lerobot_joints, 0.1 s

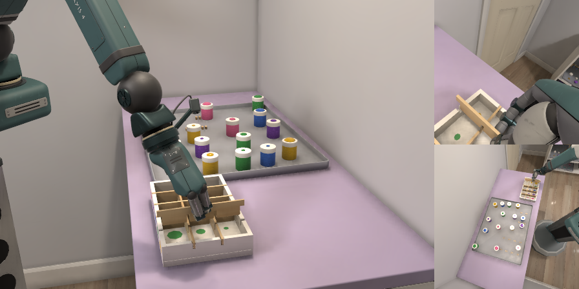R joints 96 44 102 4 37, 30 -593 78, 36 -2 -93, -57 -80 -20, 0, tips 14 31 125, 20 46 120, 5 45 114. Torso joints 659. Base. Camera -596 -1022 504, 79 49 -37, 52 -85 -2
{"j1.pos": 96.0, "j2.pos": 43.6, "j3.pos": 102.1, "j4.pos": 4.3, "j5.pos": 36.8, "grip.pos": 0, "thumb_x.pos": 13.8, "thumb_y.pos": 31.2, "thumb_z.pos": 125.5, "index_x.pos": 20.4, "index_y.pos": 46.4, "index_z.pos": 120.0, "middle_x.pos": 5.0, "middle_y.pos": 44.6, "middle_z.pos": 113.8, "t1.pos": 658.9, "forward.pos": 0.0, "left.pos": 0.0, "turn_left.pos": 0.0}

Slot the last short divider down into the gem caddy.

{"j1.pos": 96.1, "j2.pos": 45.1, "j3.pos": 101.8, "j4.pos": 3.2, "j5.pos": 37.2, "grip.pos": 0, "thumb_x.pos": 13.8, "thumb_y.pos": 39.2, "thumb_z.pos": 123.5, "index_x.pos": 20.2, "index_y.pos": 44.7, "index_z.pos": 119.5, "middle_x.pos": 5.0, "middle_y.pos": 42.1, "middle_z.pos": 112.3, "t1.pos": 659.0, "forward.pos": -0.1, "left.pos": 0.0, "turn_left.pos": 0.0}
